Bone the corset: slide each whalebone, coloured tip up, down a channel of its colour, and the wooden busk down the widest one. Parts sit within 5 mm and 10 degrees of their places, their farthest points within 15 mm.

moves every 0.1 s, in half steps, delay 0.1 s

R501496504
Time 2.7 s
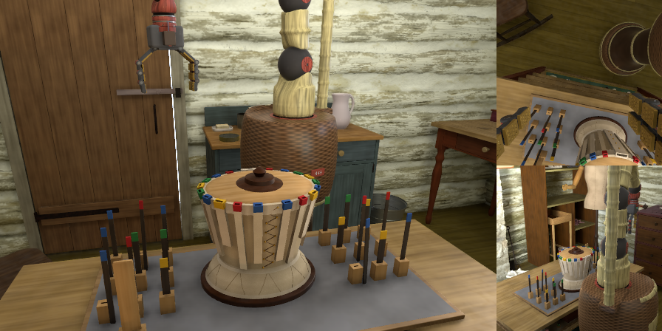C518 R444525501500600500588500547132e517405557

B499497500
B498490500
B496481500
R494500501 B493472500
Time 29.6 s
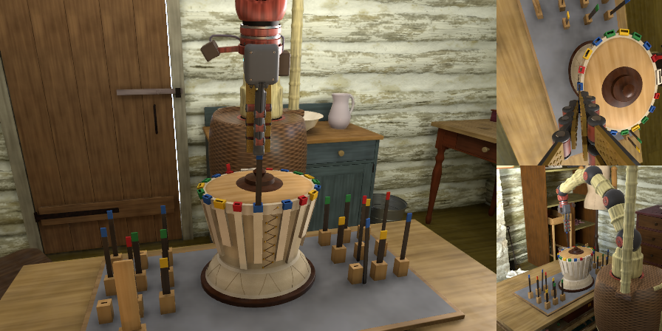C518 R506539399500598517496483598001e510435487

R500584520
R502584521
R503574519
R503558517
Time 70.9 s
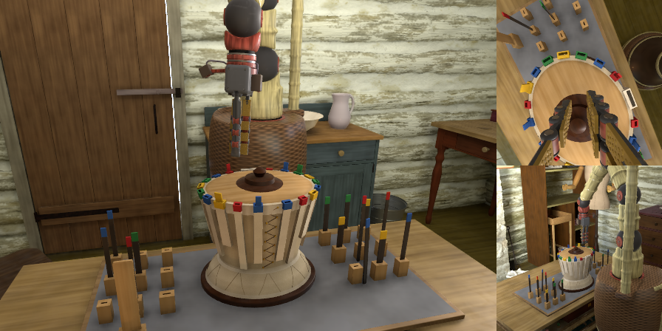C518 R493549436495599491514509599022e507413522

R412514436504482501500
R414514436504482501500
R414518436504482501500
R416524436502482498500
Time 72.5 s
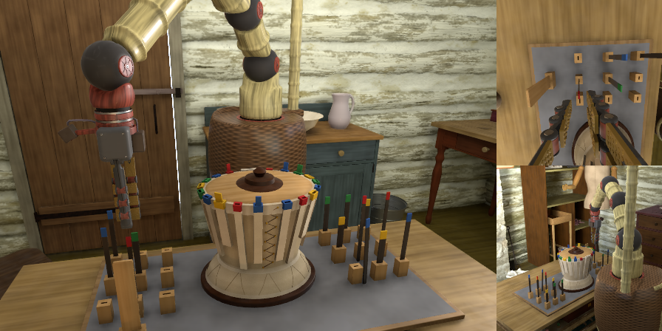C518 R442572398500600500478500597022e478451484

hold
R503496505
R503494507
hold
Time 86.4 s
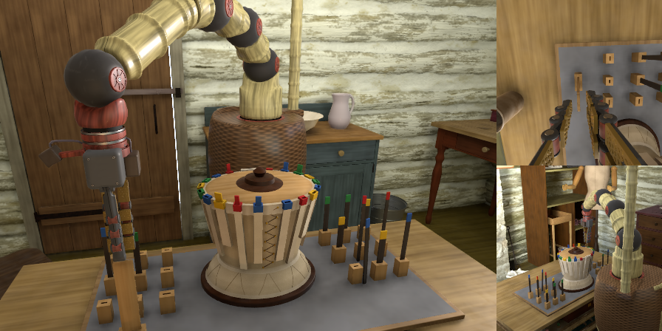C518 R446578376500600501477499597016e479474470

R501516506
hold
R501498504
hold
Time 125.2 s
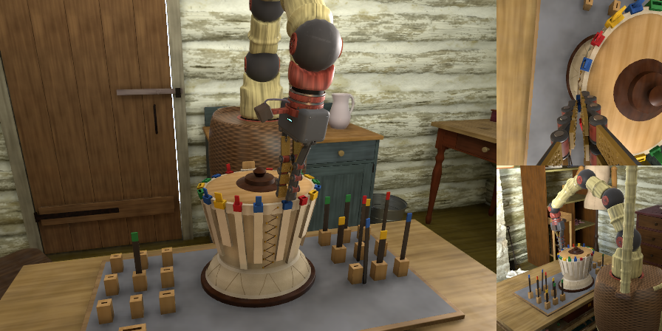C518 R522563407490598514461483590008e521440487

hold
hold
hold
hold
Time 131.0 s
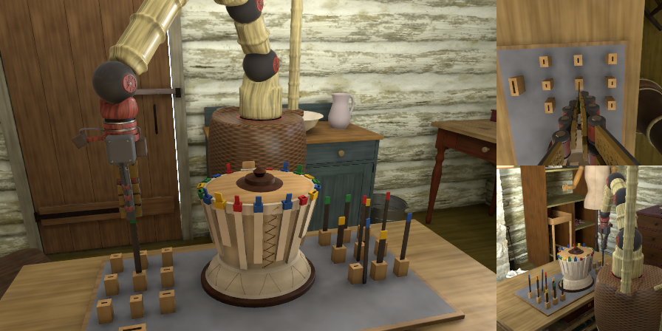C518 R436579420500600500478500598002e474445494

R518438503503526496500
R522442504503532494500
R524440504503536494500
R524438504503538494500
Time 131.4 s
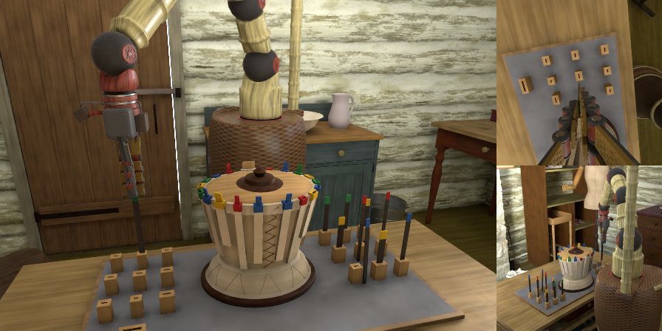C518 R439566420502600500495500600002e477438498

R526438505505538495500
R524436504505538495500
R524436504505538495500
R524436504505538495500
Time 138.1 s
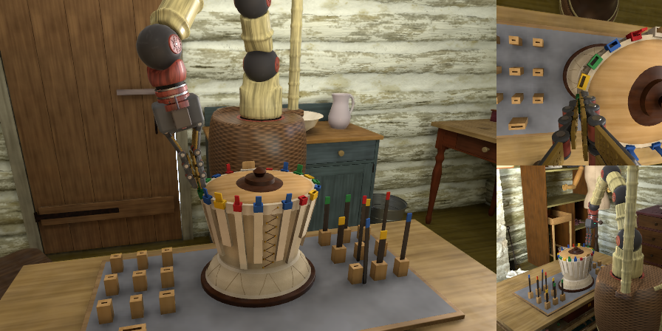C518 R473563423519598506593480532002e488433498

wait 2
R503504505
R505508505
R505512505
R502496502
hold
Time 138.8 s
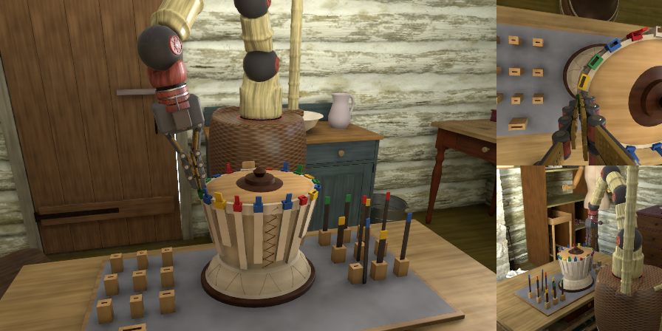C518 R473563423519598507593480532002e488434498

hold
hold
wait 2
R502496502500500500511
hold
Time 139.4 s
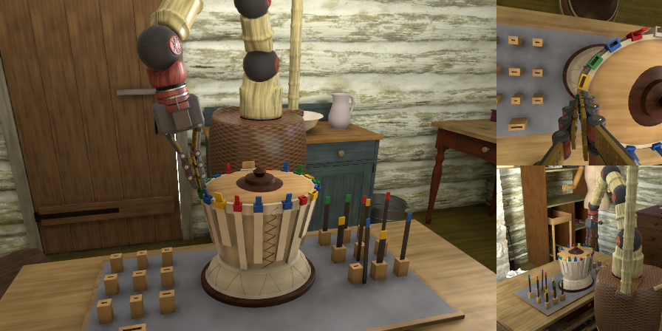C518 R473563423519598507592479532002e488433498

hold
hold
R501496504
hold
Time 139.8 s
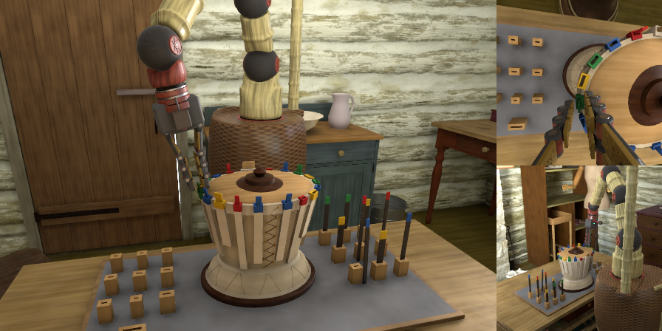C518 R473563423519598507592479532017e488433498

hold
hold
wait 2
R501494504500500500505
R499482504
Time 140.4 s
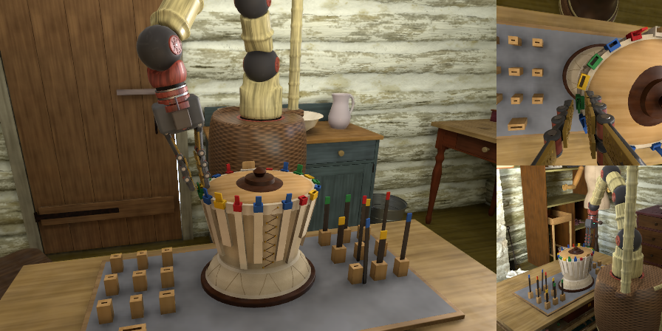C518 R473563423519598507592479532017e488433498

R496470501
R494456499500502500500
R494448501500504500500
R510454502502512502500
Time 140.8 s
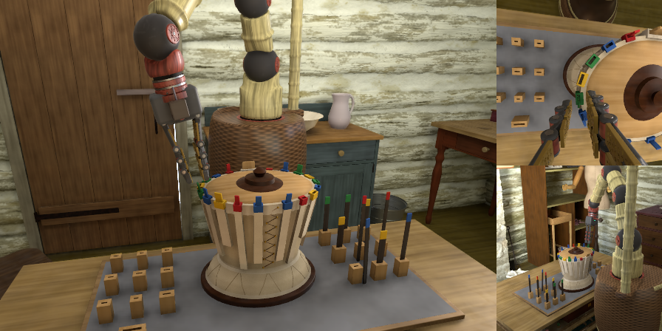C518 R472557423520598507593479531022e488431500

R534468504503518505500
R562478507503526505500
R578476506503532505500
R586476509505536507500
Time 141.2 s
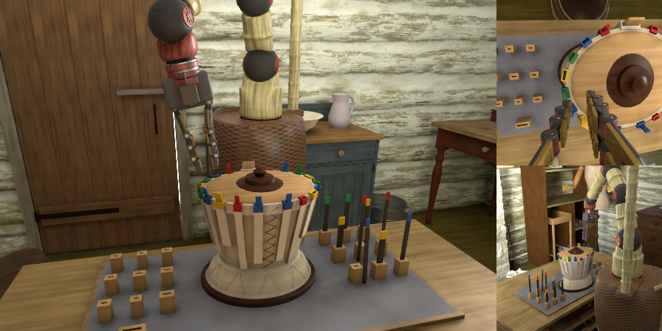C518 R480551423518598506597482516022e492427503

R586478507505538507500
R586484507505538507500
R586490507505538505500
R588492507503538505500
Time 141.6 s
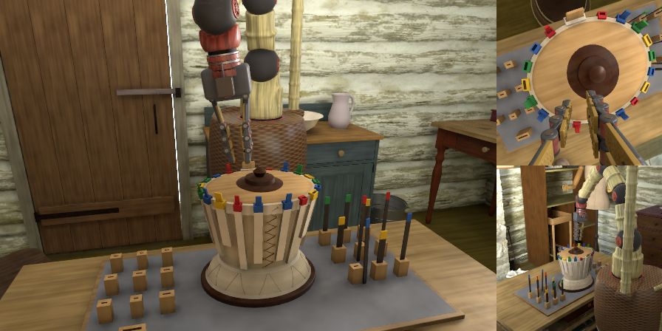C518 R498548424514599505599487489022e502422507

R588496509503538505500
R588498509503538505500
R588498509503538505500
R588502507503538505500
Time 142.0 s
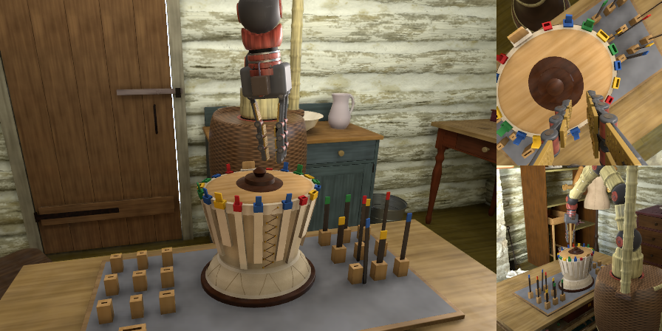C518 R517548424511599504592492462022e510420509

R588506507501540504500
R588510507501540504500
R588510509501538504500
R586512509501538504500
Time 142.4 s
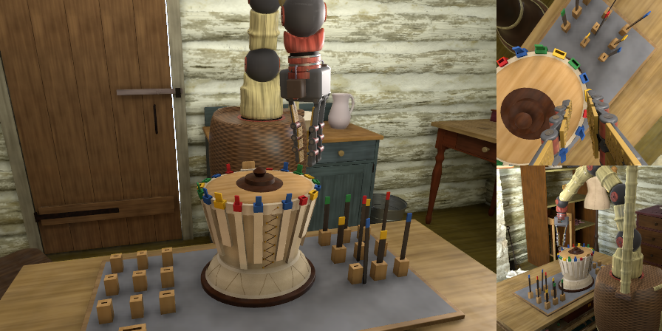C518 R537550425507600503576496436022e521421509

R586514509501538504500
R582520506499538504500
R576528505499538504500
R568542508499538504500
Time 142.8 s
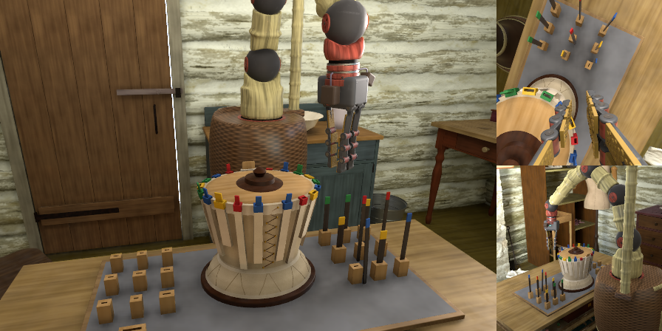C518 R553554426504600502559499419022e528423508

R562552507499540504500
R556558506499538504500
R550558505497536504500
R538548505498528502500
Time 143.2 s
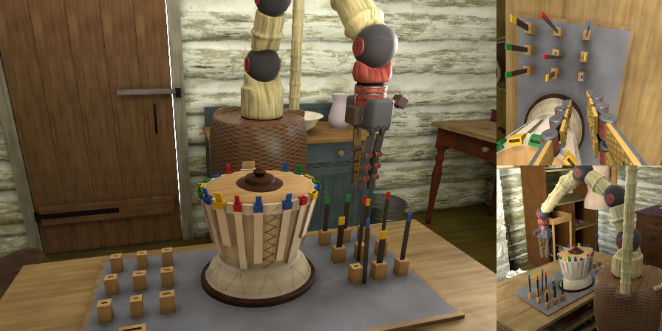C518 R567567427500600501532501405022e538430502

R526536505498520502500
R511526504498512500500
R501528504
R498518502
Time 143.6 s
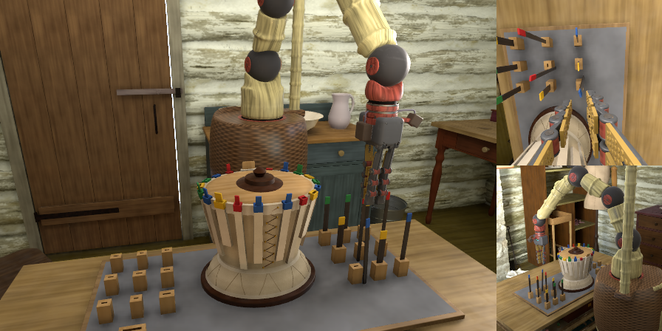C518 R571574428499600500522500402022e542434500

hold
hold
hold
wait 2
R496496501
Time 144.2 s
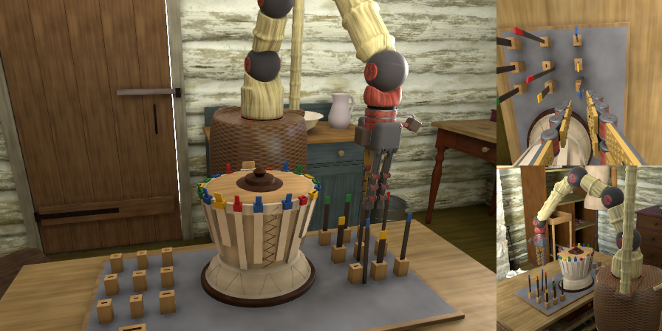C518 R571576427500600500522500402022e542435499

R494496499
hold
R496498501
hold
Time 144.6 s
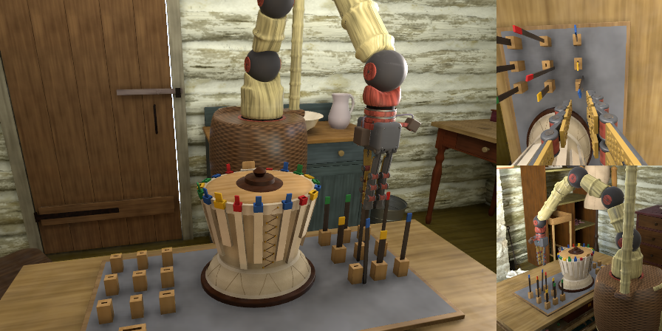C518 R570576427500600500522500402022e542435499

hold
R500498502500496500500
R500502502500492500500
R500508500500484500500
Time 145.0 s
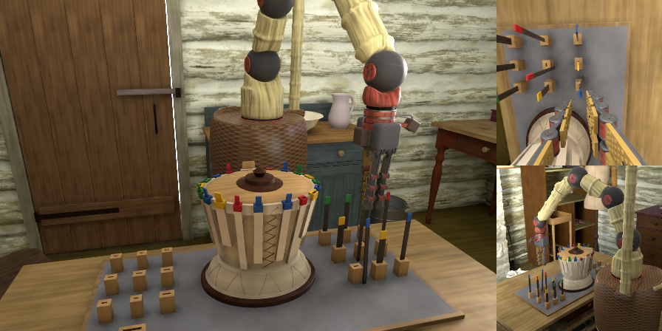C518 R570576427500600500524500403022e542435499

R502512500500478500494
R504516503500474500500
R504516503500474500500
R502518502500478500500
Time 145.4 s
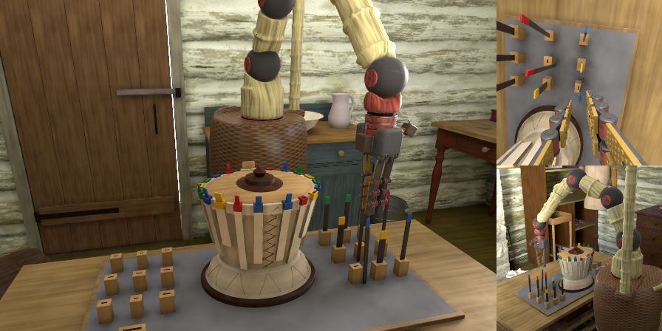C518 R571580427499600500541501409022e543438497

R500522502500486500500
R497528504
R498528502500498498484
R498518502
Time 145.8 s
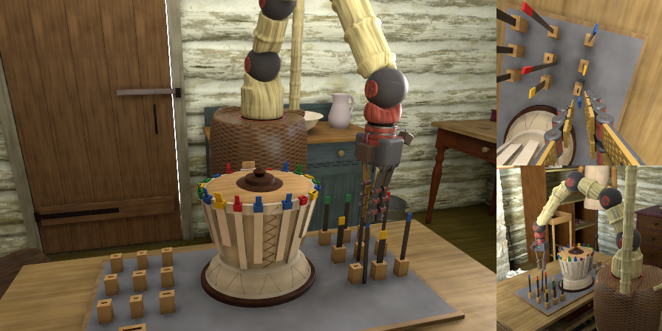C518 R571585427499600501547501412015e544440495

R498506502498500500500
hold
hold
hold
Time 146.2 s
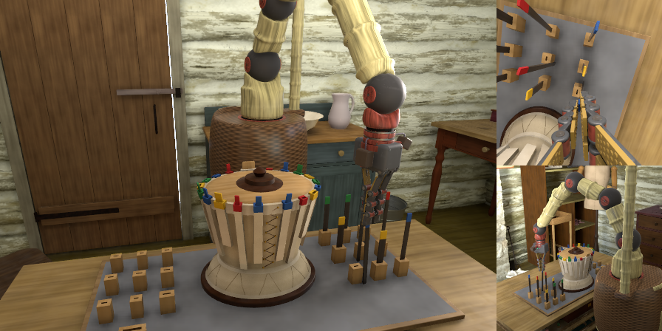C518 R571587427500600500547500412002e544441494

hold
R500496502
R500490502
R498476502
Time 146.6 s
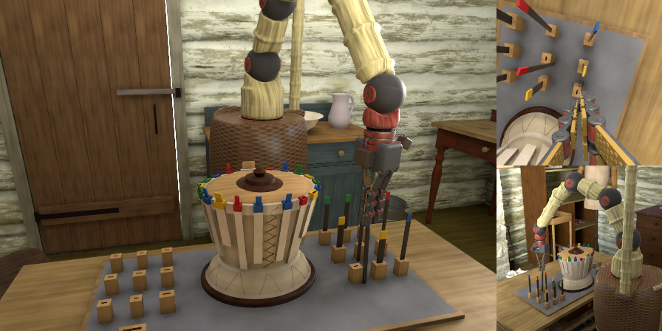C518 R571587427500600500547500412002e544441495

R498462502
R498448502
R497438504
R498422502
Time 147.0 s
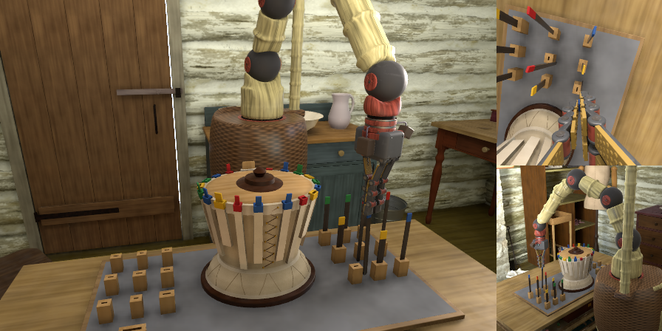C518 R571579427500600499547500412002e543438497

R498406502502498500500
R496392501500494498500
R493388505499492496500
R491386505499492496500
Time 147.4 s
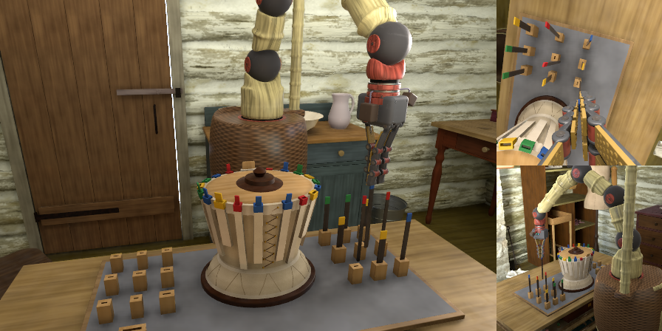C518 R571560427501600499549499413002e540428505

R489386504499492496500
R481390507498492498500
R468394509498492498500
R449404513499492496500
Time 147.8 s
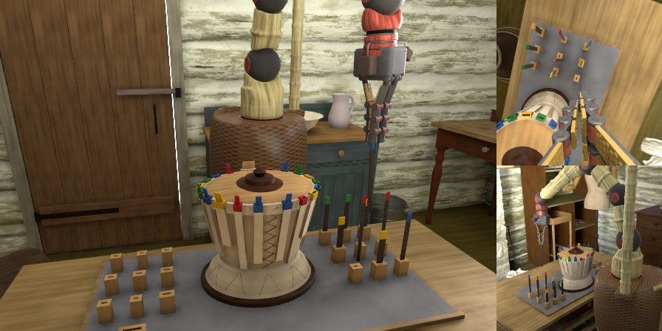C518 R568537429504600497554496416002e534418515

R432412516499492496500
R417424520498492498500
R411432521498492498500
R405446522498492498500
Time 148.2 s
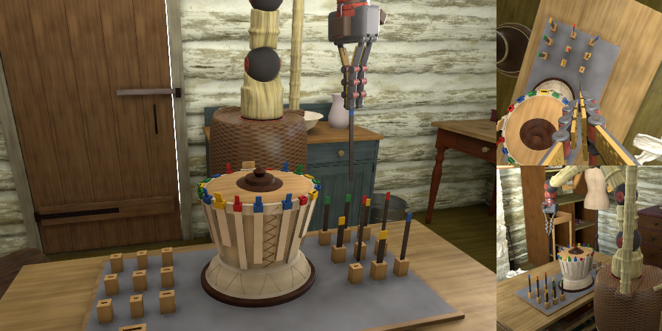C518 R554520432507600496559493419002e525410527

R399456521498492498500
R395470522498492498500
R392478524498492498500
R392482526498492500500
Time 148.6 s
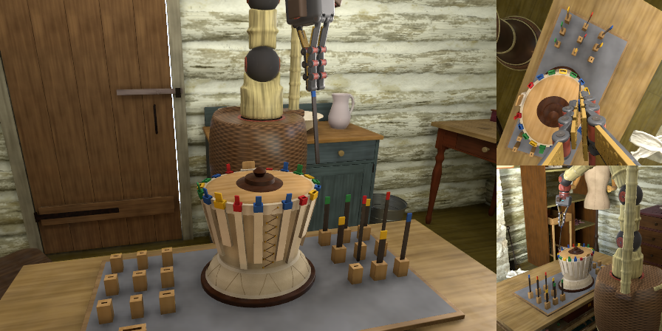C518 R533512437510599495563489423002e517405537

R392482528498492500500
R394484528496492499500
R392490526496492499500
R392496526498492500500
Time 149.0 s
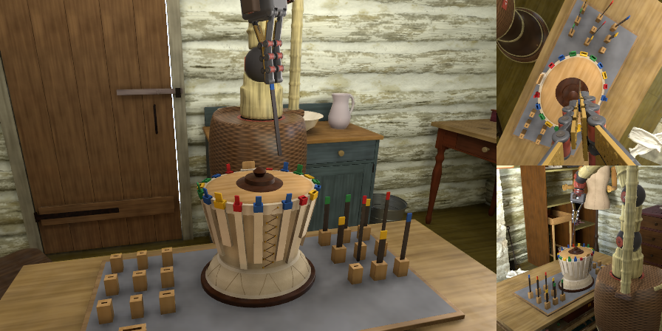C518 R511509442513599493567486427002e511403544

R392502526498494498500
R392512526498494500500
R396520526498492500500
R413530523498494500500
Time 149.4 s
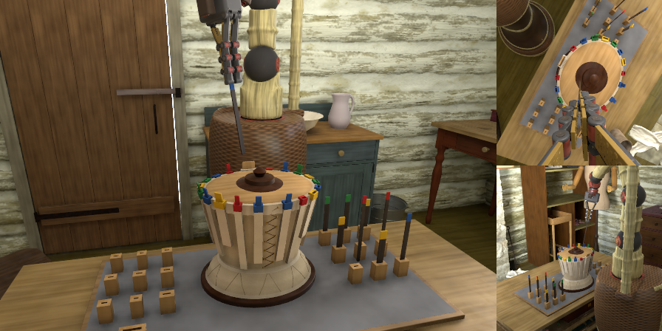C518 R488511447515598492571483431002e506403546

R432534518498496500500
R462536510498496502500
R487532504
R502518502
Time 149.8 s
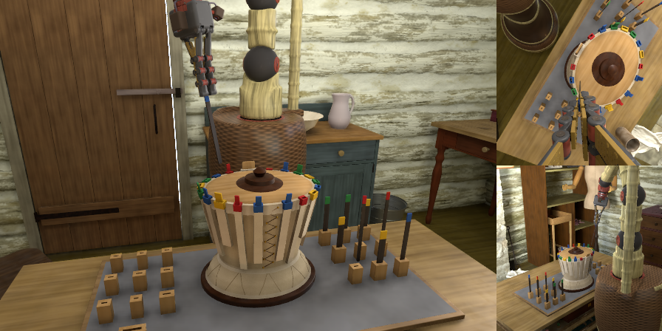C518 R476519449516598491573482434002e502405542

hold
R501496504
hold
hold
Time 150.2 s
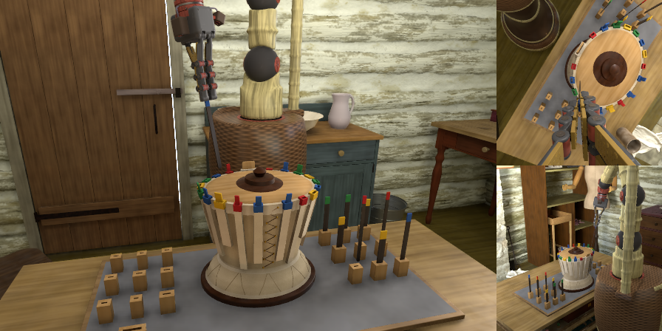C518 R476520449516598491573482434002e502405542

hold
R504496503
hold
R503496505
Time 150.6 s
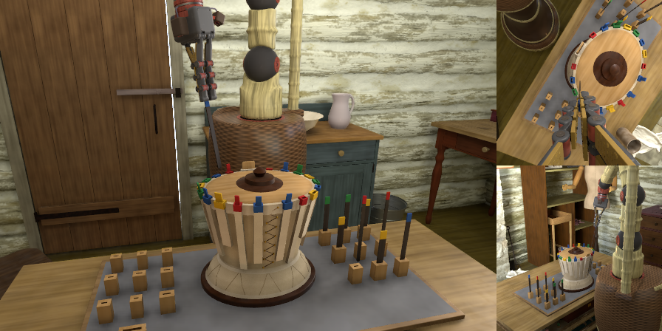C518 R476520449516598491573482434002e501405542

hold
R501498504
hold
R499498504
R499500506
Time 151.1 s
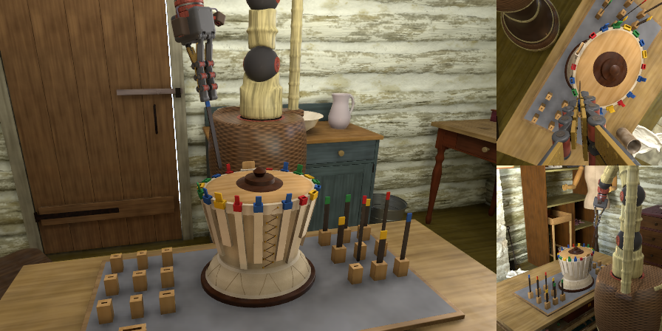C518 R477520449516598491573482434002e502405542

R497502508
R496504510
R494504511
R494504511
